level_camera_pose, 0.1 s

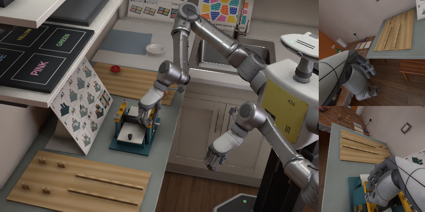R 22 1093 1351, 1 100 2, -76 2 -64, 31, tips 15 27 134, 25 74 135, 7 75 135, -11 44 71. L 272 1051 1063, 0 100 1, 84 0 54, 30, tips 15 -28 134, 25 -74 135, 7 -73 135, -11 -74 131. Base. Camera 1235, 4 60 80, 100 -6 0
R506773588501600502424502436031t500500500i500500500m500500500r500500500 L568763516500600501584500554030t500500500i500500500m500500500r500500500 B500500500

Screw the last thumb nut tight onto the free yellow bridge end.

R505773588501600501451502413031t501500500m500499500 L568763516500600501584500554029i499499500m500501500
